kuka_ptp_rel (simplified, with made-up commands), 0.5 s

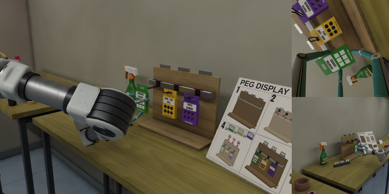R joints 75 58 -120 124 -43 -75 0, 620 -170 148, 100 8 -1, -8 86 -50, 78, tips 0 -44 199, 39 23 200, -40 23 200. Torso joints 400. Base. Camera -67 -1004 485, 63 73 -27, 76 -65 1

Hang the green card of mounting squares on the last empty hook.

PTP_REL {A1 0.41, A2 -2.01, A3 1.34, A4 -4.15, A5 1.62, A6 2.46, A7 0.61}
GRIP(62.7)
